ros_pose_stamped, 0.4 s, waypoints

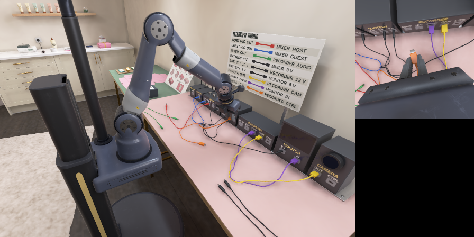R 549 -81 971, 44 11 -89, 23 -97 -1, 16. Base. Camera -42 -670 1429, 38 77 -51, 89 -45 -1
pose: {position: {x: 0.5485, y: -0.0811, z: 0.9711}, orientation: {x: -0.967, y: -0.110, z: -0.230, w: 0.031}}
gripper: {position: 0.0158}
base: {forward: 0.0000, left: 0.0000, turn_left: 0.000}

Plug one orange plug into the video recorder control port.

pose: {position: {x: 0.5956, y: -0.2214, z: 0.9009}, orientation: {x: -0.972, y: -0.009, z: -0.237, w: 0.003}}
gripper: {position: 0.0000}
